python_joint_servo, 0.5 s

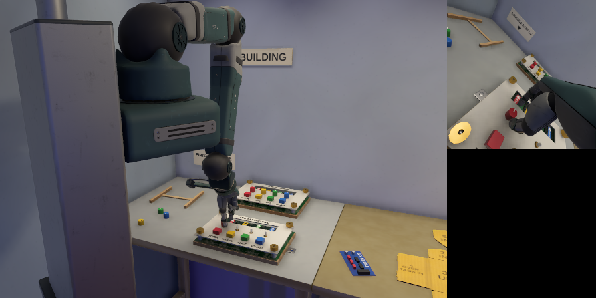R joints -32 77 120 -54 0, 376 216 56, 0 0 -100, 85 53 0, 19, tips 14 23 124, 15 70 125, 7 43 74. Torso joints 893. Base. Camera -223 -601 550, 56 79 -26, 81 -58 -1
arm.servo_j([-0.560, 1.352, 2.092, -0.948, 0.002])
arm.gripper.move(0.019)
arm.move_thumb(0.014, 0.023, 0.124)
arm.move_index(0.015, 0.070, 0.125)
arm.move_middle(0.007, 0.043, 0.074)
torso.move(0.893)
base.move(0.000, 0.000, 0.000)

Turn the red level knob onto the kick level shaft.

arm.servo_j([-0.584, 1.359, 2.115, -0.978, 0.004])
arm.gripper.move(0.017)
arm.move_thumb(0.014, 0.024, 0.124)
arm.move_middle(0.006, 0.043, 0.074)
